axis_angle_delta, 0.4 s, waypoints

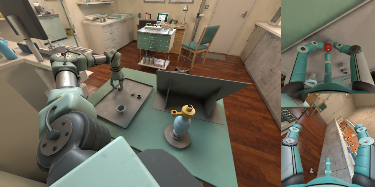R 295 -500 235, 90 43 -7, 42 -83 37, 142, tips 0 -82 147, 71 41 147, -71 41 147. L 361 655 35, 0 0 -100, 91 41 0, 30, tips 0 23 147, 20 -12 146, -20 -12 146. Base. Head 50 42. Camera 76 64 547, 48 57 -67, 77 -64 0

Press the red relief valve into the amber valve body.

right position: 0.0 -0.1 0.0
left position: 0.0 0.0 -0.2; rotation: 0.49 -0.85 0.20 0.2; gripper: 2.2; thumb: 0.0 -0.5 0.0; index: -0.4 0.2 0.0; middle: 0.4 0.2 0.0
base: 0.0 0.1 0.0
head: -0.1 0.0
